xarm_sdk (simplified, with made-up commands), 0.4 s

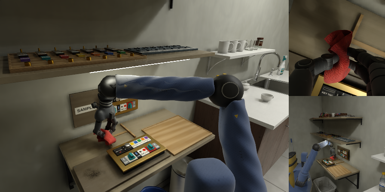R 562 299 82, 12 12 -99, 72 -69 0, 13, tips 0 -6 174, 15 28 179, -15 31 176. Base. Camera -209 233 602, 91 -17 -38, -17 -98 2
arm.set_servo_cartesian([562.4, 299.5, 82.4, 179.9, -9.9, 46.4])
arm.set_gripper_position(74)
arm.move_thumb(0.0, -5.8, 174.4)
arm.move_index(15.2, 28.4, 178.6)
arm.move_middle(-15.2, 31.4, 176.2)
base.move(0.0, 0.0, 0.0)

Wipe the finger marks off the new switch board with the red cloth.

arm.set_servo_cartesian([487.8, 354.0, 79.8, 179.9, -10.1, 59.1])
arm.set_gripper_position(0)
arm.move_thumb(0.0, 24.6, 155.2)
arm.move_index(15.2, -6.5, 165.4)
arm.move_middle(-15.2, 12.6, 170.4)
base.move(0.0, 0.2, 0.0)
